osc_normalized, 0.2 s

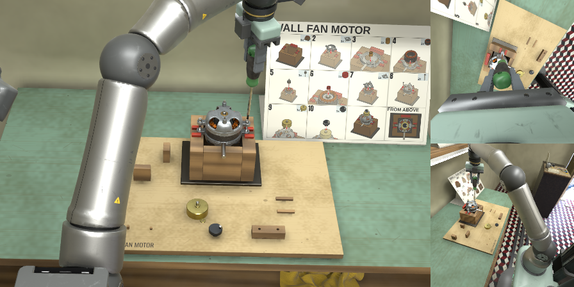R 566 -293 327, 5 0 -100, -90 -43 -5, 32. Base. Camera -701 -164 1191, 76 -3 -65, -1 -100 4

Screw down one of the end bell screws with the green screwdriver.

[0.000, 0.001, -0.001, -0.035, -0.002, 0.674, 0.59, 0.000, 0.000, 0.000]
